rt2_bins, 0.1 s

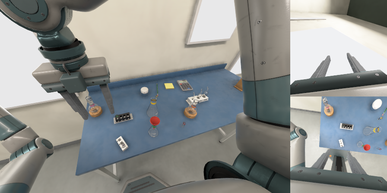R 359 72 304, 0 0 -100, 0 -100 0, 71. L 693 693 512, 48 58 66, -27 -61 74, 70. Base. Head -16 44. Camera 134 -20 561, 69 -20 -70, -28 -96 0

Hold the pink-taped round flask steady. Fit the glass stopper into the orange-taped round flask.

0 136 132 125 128 128 128 136 123 113 114 144 130 116 116 128 128 128 128 128
